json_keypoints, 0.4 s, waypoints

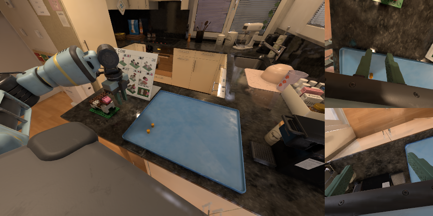R 289 -286 1168, 0 0 -100, 0 100 0, 110. L 418 424 1047, 1 0 -100, 100 8 1, 28. Base. Head 30 43. Camera 149 41 1386, 64 36 -68, 49 -87 0
{"right": {"points": [288.6, -285.5, 1287.9, 288.7, -350.6, 1168.0, 288.7, -220.6, 1167.9]}, "left": {"points": [416.3, 423.0, 1166.9, 441.3, 425.3, 1047.2, 393.7, 421.7, 1046.7]}, "base": [0.0, 0.0, 0.000], "head": [0.518, 0.750]}

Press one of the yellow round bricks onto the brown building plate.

{"right": {"points": [288.7, -285.6, 1288.1, 288.8, -350.6, 1168.2, 288.9, -220.6, 1168.1]}, "left": {"points": [434.0, 274.6, 1106.7, 458.3, 276.3, 986.8, 410.6, 272.7, 986.6]}, "base": [0.0, 0.1, 0.000]}
